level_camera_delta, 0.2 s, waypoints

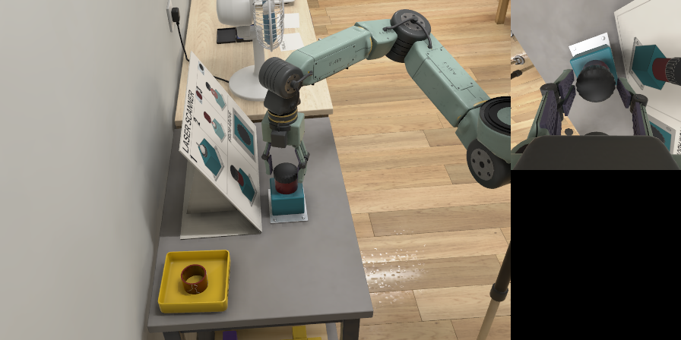R 8 837 977, 0 100 0, -96 0 28, 65. Base. Camera 954, -5 65 76, 100 7 0

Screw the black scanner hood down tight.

R500500500500450500501
